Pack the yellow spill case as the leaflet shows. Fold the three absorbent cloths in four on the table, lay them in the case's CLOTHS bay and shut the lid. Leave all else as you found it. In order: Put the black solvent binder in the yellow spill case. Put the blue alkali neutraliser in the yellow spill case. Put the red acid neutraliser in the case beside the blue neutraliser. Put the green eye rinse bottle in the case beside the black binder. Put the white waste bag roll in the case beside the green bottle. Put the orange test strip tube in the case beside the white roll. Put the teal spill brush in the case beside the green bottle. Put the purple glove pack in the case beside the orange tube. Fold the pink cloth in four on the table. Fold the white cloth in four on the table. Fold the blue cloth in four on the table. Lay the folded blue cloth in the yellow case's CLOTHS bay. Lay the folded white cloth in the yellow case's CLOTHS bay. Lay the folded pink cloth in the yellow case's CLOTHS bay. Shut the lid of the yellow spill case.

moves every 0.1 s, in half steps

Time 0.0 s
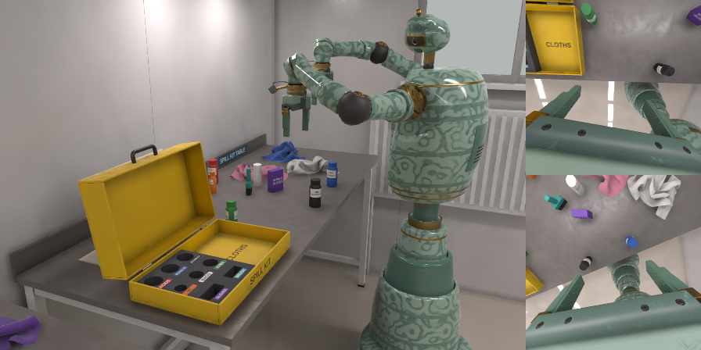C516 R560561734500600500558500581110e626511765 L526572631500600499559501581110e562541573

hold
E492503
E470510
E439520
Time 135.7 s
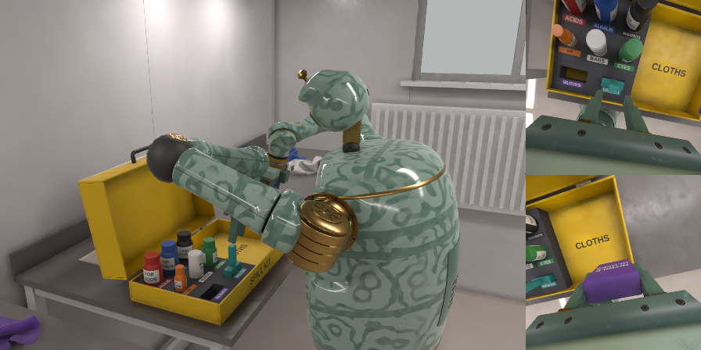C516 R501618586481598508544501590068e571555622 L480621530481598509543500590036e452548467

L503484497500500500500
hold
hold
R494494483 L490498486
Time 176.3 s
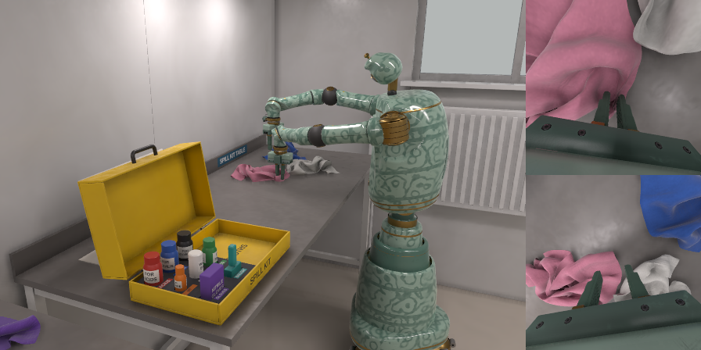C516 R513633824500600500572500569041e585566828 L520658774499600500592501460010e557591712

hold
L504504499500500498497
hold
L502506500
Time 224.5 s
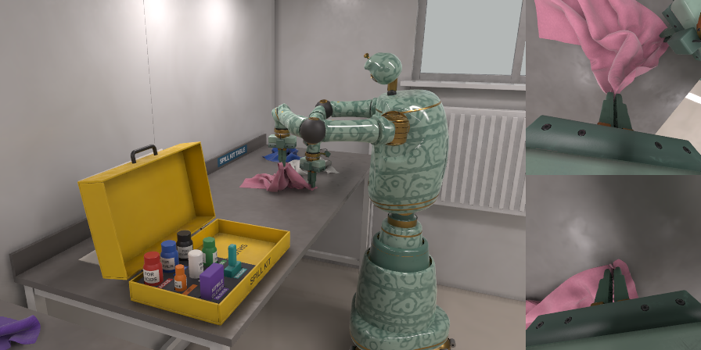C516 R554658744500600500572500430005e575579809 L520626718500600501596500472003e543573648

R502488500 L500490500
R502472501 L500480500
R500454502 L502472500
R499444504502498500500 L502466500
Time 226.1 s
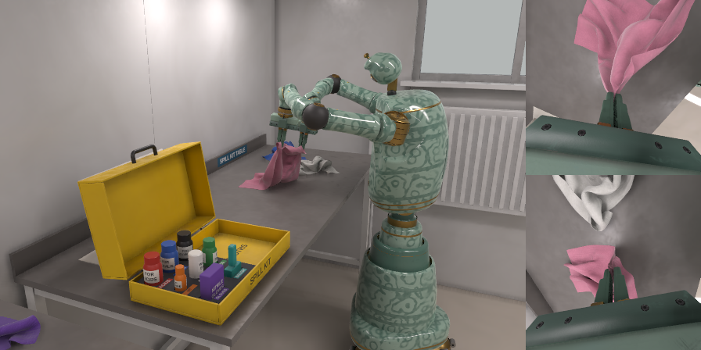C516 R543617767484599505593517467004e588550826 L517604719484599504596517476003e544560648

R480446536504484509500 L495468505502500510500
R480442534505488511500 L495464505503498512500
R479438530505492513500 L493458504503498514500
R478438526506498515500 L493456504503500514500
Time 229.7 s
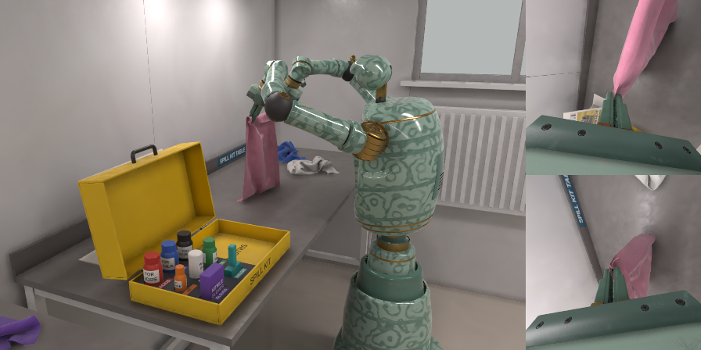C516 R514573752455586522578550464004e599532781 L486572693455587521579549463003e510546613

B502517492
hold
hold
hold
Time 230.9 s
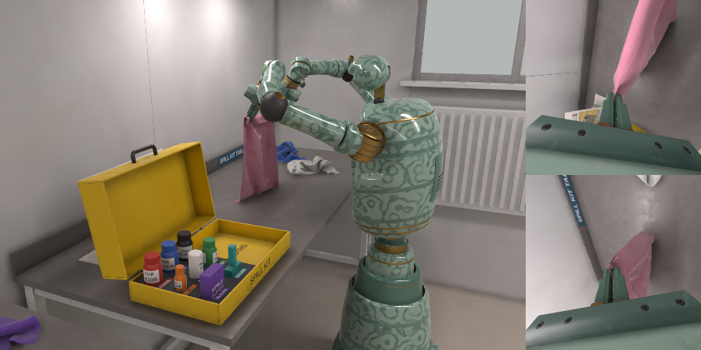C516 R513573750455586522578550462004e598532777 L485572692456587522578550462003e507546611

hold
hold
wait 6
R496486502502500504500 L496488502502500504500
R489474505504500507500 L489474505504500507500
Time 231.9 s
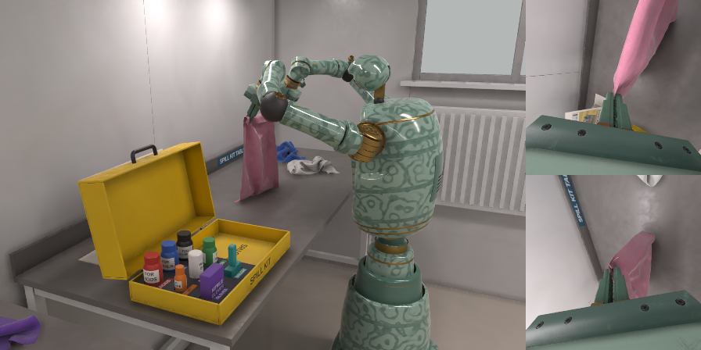C516 R513572751454586523577551463004e599532777 L484571692455586522578550463003e507546611

R484460508504500509500 L484460508504500509500
R479452508505500511500 L480454510505500511500
R476448510506500513500 L476450514507502514500
R473450513505502515500 L471452514506502517500
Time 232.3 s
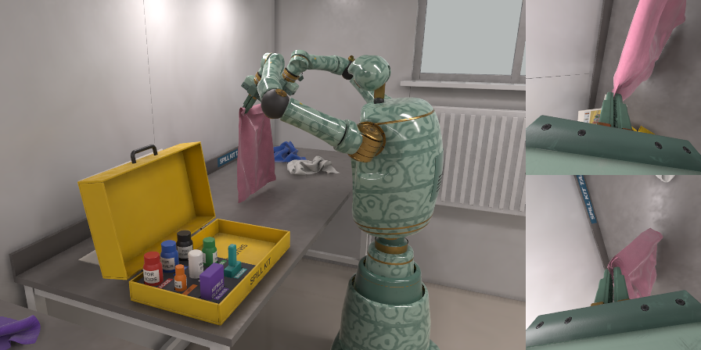C516 R508562753448582526573558465004e598529775 L480562695448582526574558464003e508543613

R466456517505502515500 L466458517505500515500
R462466518507500514500 L462466518507500514500
R457478521506500513500 L457478521506500513500
R451484522505500511500 L451486524506500513500
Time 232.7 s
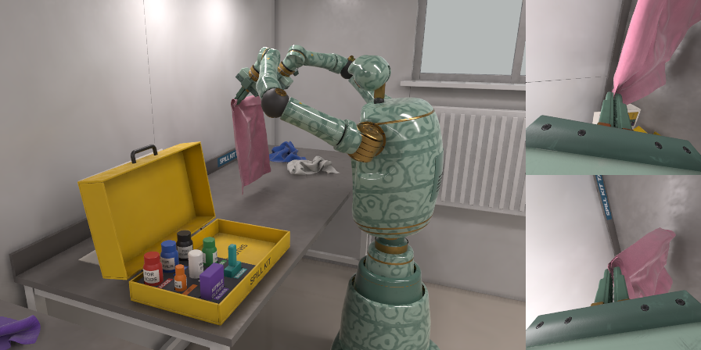C516 R500555757441575529567566467004e596528773 L471555699441575529567566467003e508544617

R448492526505500511500 L448494526505500511500
R446498526505500511500 L446498526505500511500
R446500526505500511500 L446502526505500511500
R444500527505500511500 L444502527506500513500
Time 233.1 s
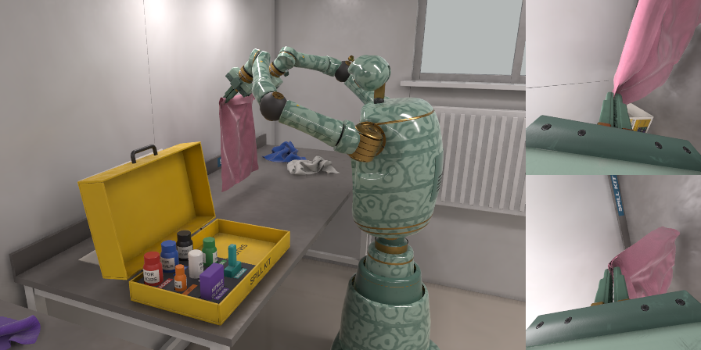C516 R488554763436570532563572469004e589531770 L460554705436570531563571469003e507547623

R444500527506500513500 L444502527506500513500
R446500526506500513500 L446500526505500511500
R446500526505500511500 L446500526507500510500
R448500526505500511500 L448500526508500512500
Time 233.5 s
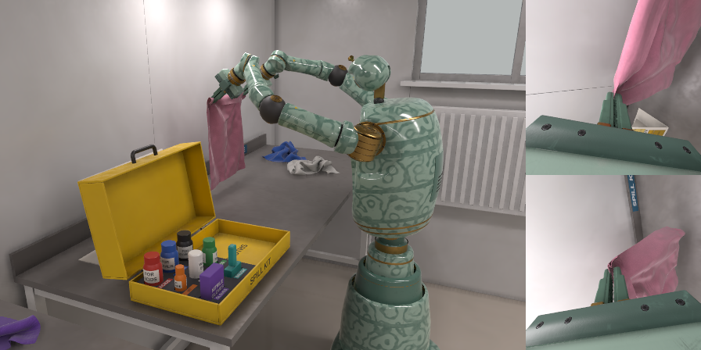C516 R476555769431564534557577472004e582536767 L447555711431564534557577472003e507551630

R453500523505500511500 L453500523505500511500
R460500519504500509500 L460498519504500509500
R469498515504500507500 L470498517504500507500
R478498511503500505500 L480500510503500505500
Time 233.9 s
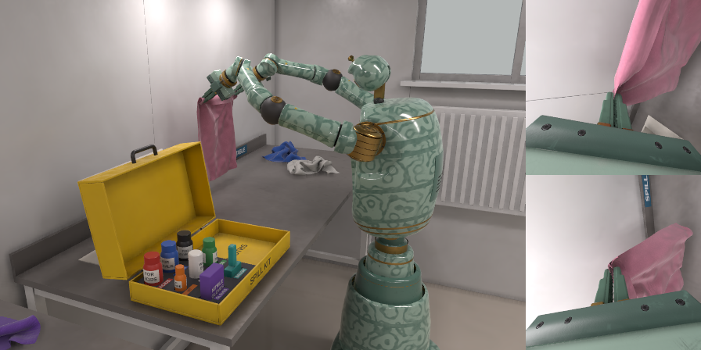C516 R467555773427558536552581474004e576540763 L438555715427559536553581474003e508553637

R491498504 L491500504502500504500
L498498501
hold
L502498499
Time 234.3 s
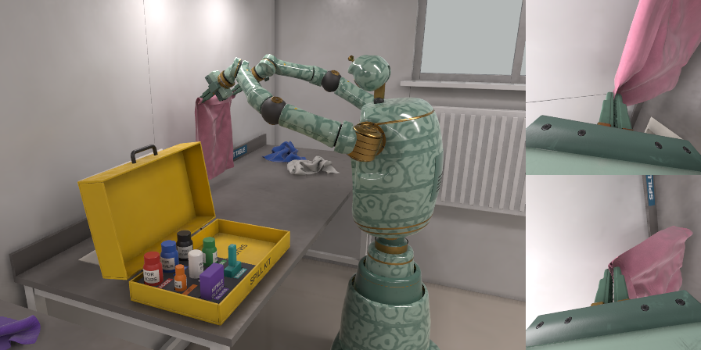C516 R465555774427557537551582475004e575541763 L437555716427557536551582474003e508553637

hold
hold
R505506497499500498500 L505506497499500498500
R513516494497500495500 L513518494497500495500
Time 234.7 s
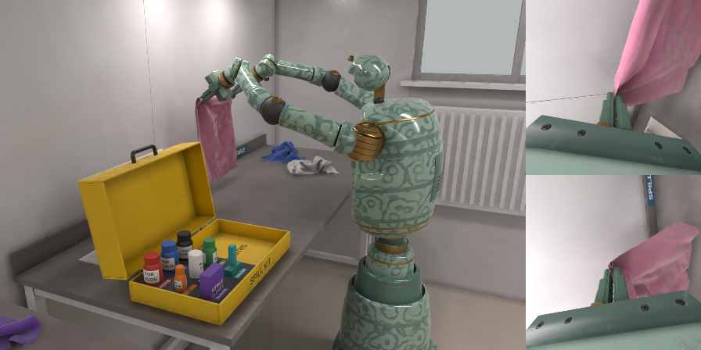C516 R466556773427558536552582474004e576541763 L437556716427558536552581474003e508553637

R520530490494500492500 L522532489496500491500
R527542487492500488500 L527542487495500489500
R531552485493498486500 L531550485493500486500
R532554484493498486500 L532554484492500484500
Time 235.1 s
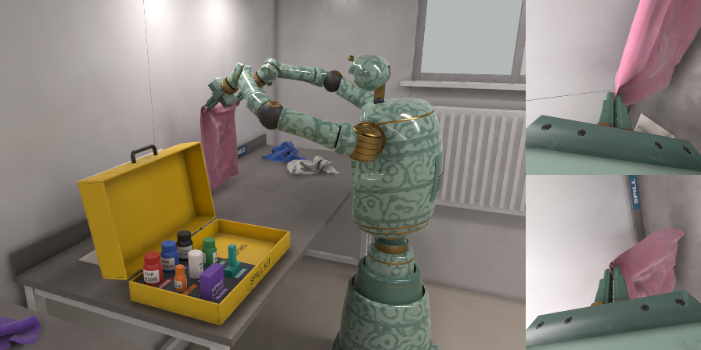C516 R471564771432565533558576471004e578542767 L442564713432565534558576471003e506557633

R536554482492500484500 L536554482492500484500e491510478
R538552482491500482500 L538554482492500484500
R540550481492500484500 L540550481492500484500
R541548480494500487500 L541550480493500486500
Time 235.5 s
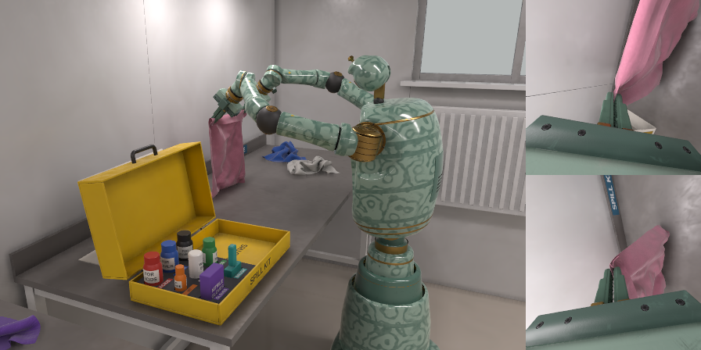C516 R478576767440574529567567467004e581543771 L450576709439574530566568467003e504560628

R543546479495500489500 L543546479494500487500
R545544478495500489500 L545544478494500487500
R547542477495500489500 L547544477494500487500
R545542478494500487500 L547542477495500489500
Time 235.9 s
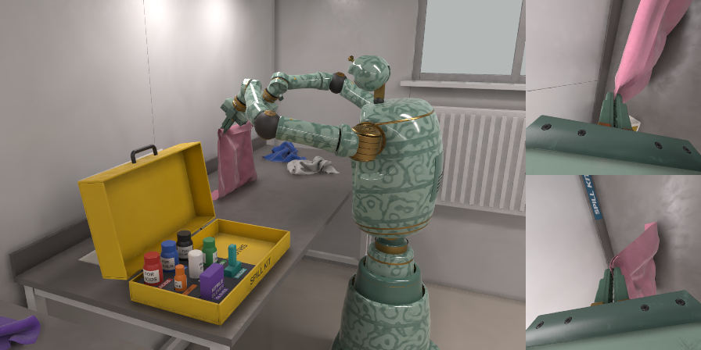C516 R488586763445580526571561465004e585544776 L459586705446580527571560465003e502563622

R547544477494500487500 L547542477495500489500
R547542477495500489500 L547544477494500487500
R547542477495500489500 L547544477494500487500
R547544477494500487500 L547542477494500487500
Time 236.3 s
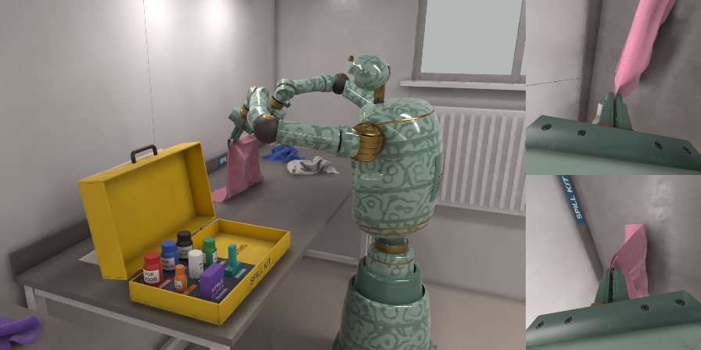C516 R498596758452585523576553462004e588546779 L469596700452585523576553463003e502565616

R547544477495500489500 L547542477495500489500
R545542478495500489500 L545542478495500489500
R547542477495500489500 L548544479494500487500
R547542477494500487500 L547542477494500487500
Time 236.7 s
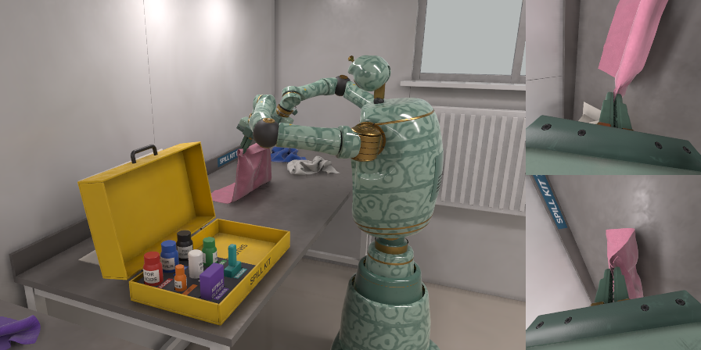C516 R508605753459589520580546460004e590548782 L479605695459589520580546461003e501567612

R545542478495500489500 L547542477495500489500
R545542478495500489500 L545542478495500489500
R547542477495500489500 L547542477495500489500
R547542477494500487500 L547542477495500489500
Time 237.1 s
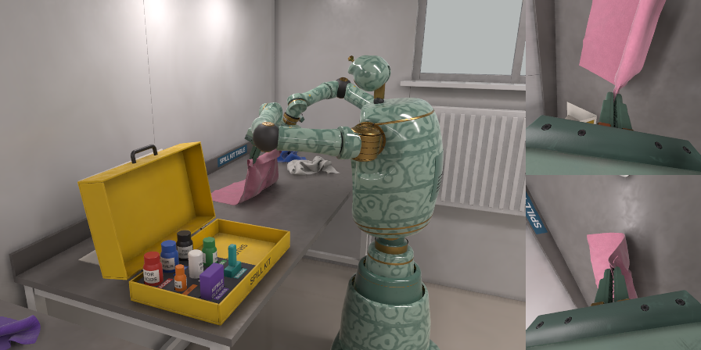C516 R517615748466593516583538459004e591551784 L489615690466593517583538459003e501570609

R547542477495500489500 L545542478494500487500
R547542477495500489500 L545542478494500487500
R547542477495500489500 L547542477495500489500
R547542477494500487500 L547542477495500489500
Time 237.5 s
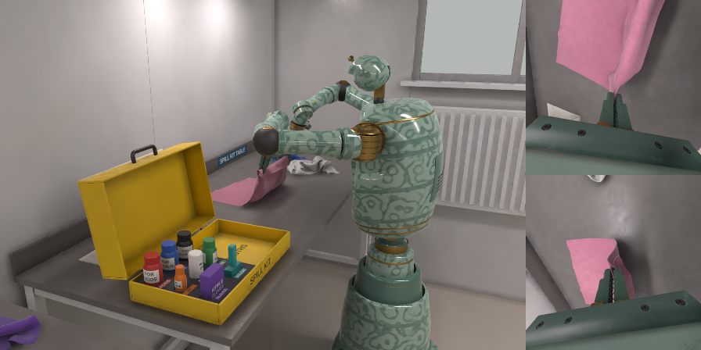C516 R527624743473596513586529457004e592555786 L499624685474596513586530458003e501573606

R547540477495500489500 L549540476495500489500
R547538477495500489500 L549538476495500489500
R550538475495500489500 L549536476495500489500
R552534474495500489500 L550534475495500489500
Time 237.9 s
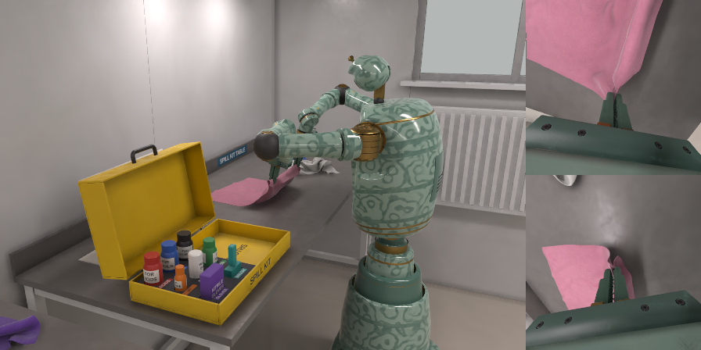C516 R538633738481598509588521456004e592559787 L509633680481598510588521457003e501576605

R550532475496500491500 L550532475496500491500
R552530474496500491500 L552530474496500491500
R554528474496500491500 L554530474496500491500
R554526474496500491500 L555528475496500491500
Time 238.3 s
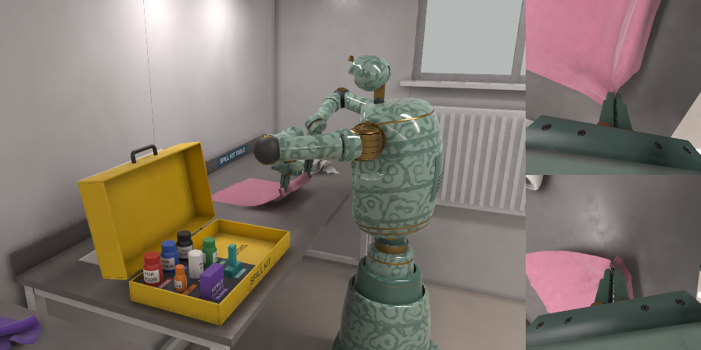C516 R549639732487599506589514456004e592563788 L520639675487599507589514456003e502579603

R554528474496500491500 L554528474494500492500
R554528474496500491500 L554528474494500492500
R554528474496498491500 L554528474496500491500
R554528474496498491500e492516497 L554528474496500491500
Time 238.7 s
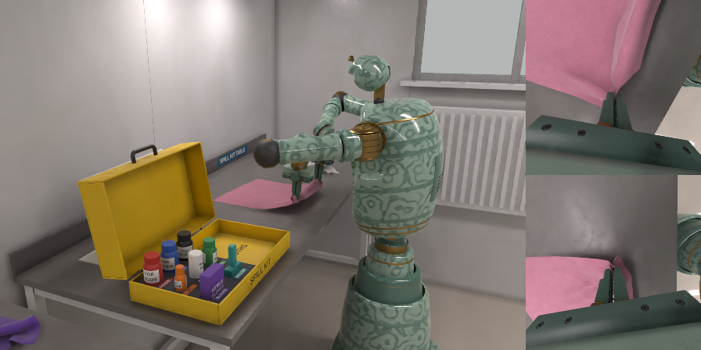C516 R560645727494600503589507456004e591568788 L532646669493600503590507456003e502582604

R550526475496500493500 L550526475496500491500
R541522480496500493500 L541520480496500493500
R534518483 L534516483497500495500
R525512488498500496500 L525514488498500496500
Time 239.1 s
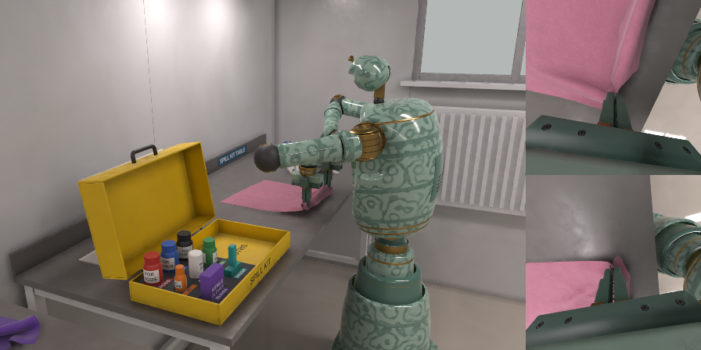C516 R570651722498600500590502456004e589571788 L541651664498600500590502456003e502586604

R516506492498500496500 L516508492
R507502496 L507502496499500498500
R502500499
hold
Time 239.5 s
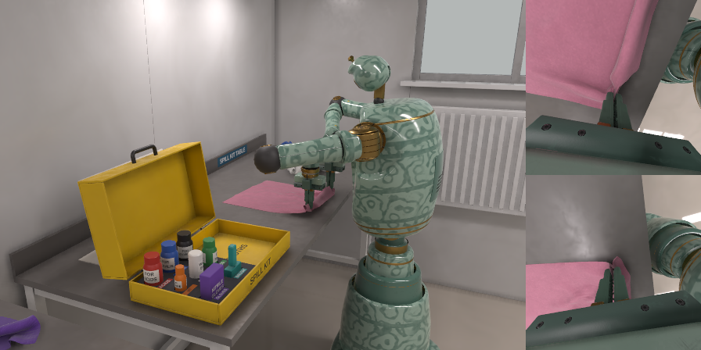C516 R572651721500600500590500456004e589572787 L543652663500600500590500456003e502586605

hold
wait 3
R500510500 L502510499
R502520499 L502518499
R502524499 L500522500
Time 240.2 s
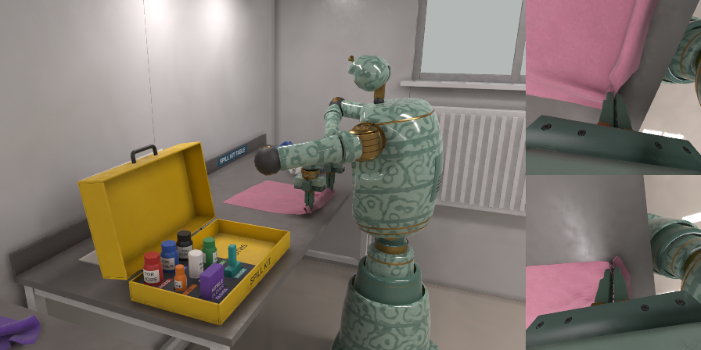C516 R572654721500600500590500456004e588574787 L543654663500600500590500456003e502588605

R500522500 L499520498
R500512500 L499512498e505518493
R502504499
hold
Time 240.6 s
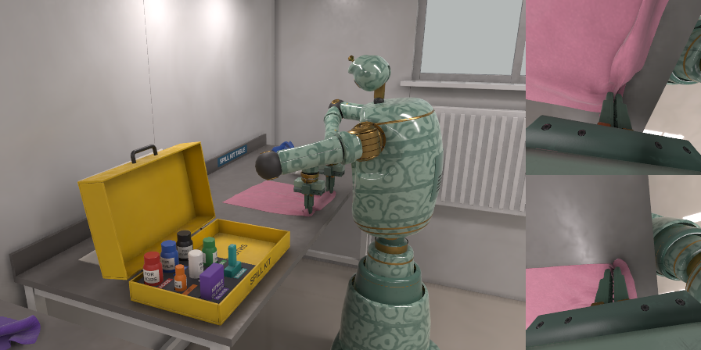C516 R572657721500600500590500456004e588576787 L543656663500600500590500456003e503591604

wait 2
L502500499
hold
R500500500 L502502499
R500502500 L500502500
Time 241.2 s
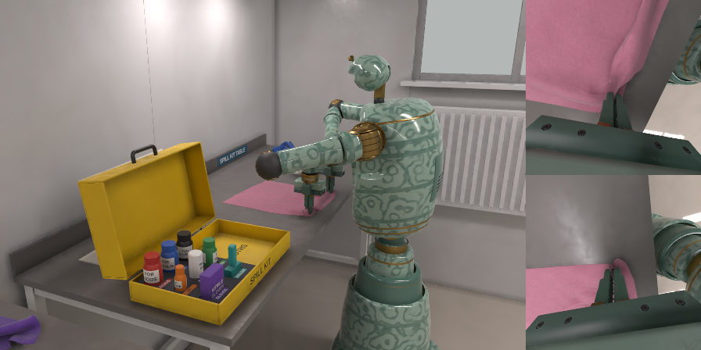C516 R572657721500600500590500456004e588576787 L543657663500600500590500456003e503591604

L500502500
R502502499
hold
hold
hold
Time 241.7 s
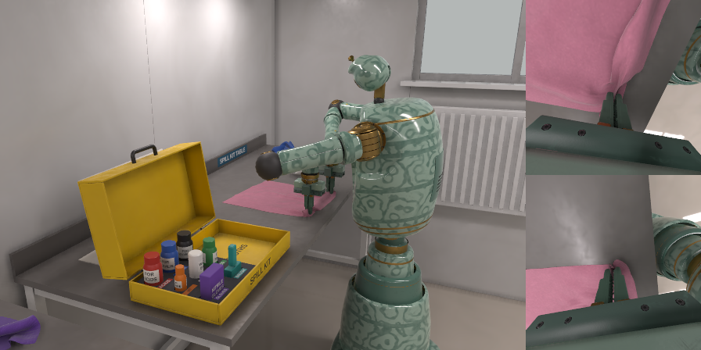C516 R572657721500600500590500456004e588576787 L543657663500600500590500456003e503592604

R502500499500500500510 L504500498500500500510
R505500497500500500509 L505500497500500500508
R507500496 L507500496
R505498497500500500507 L505500497500500500505
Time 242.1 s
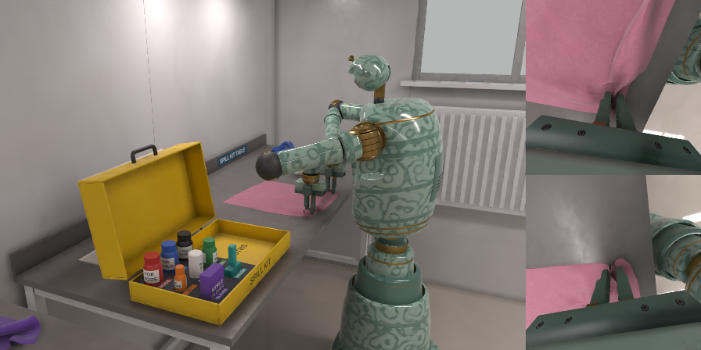C516 R573658721500600500590500456014e588577787 L544657663500600500590500456011e503592604

R505498497 L505500497
R505500497500500500506 L505500497500500500507
R507500496 L507498496
R507500496500500500507 L507498496500500500505
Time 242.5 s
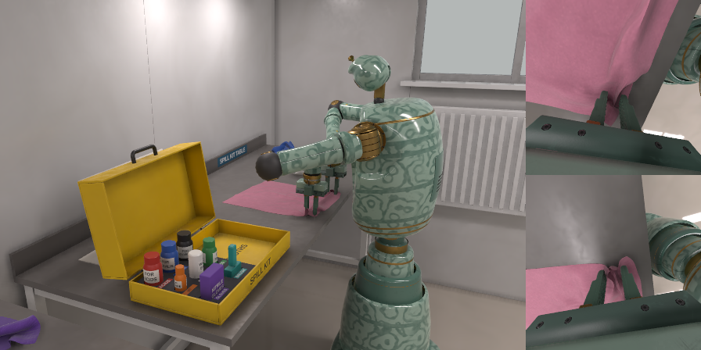C516 R574657720500600500590500456034e587577787 L545657662500600500590500456027e503592604

R507500496 L505500497
R505498497500500500506 L505500497500500500505
R505498497 L505500497
R505500497500500500507 L505498497500500500506
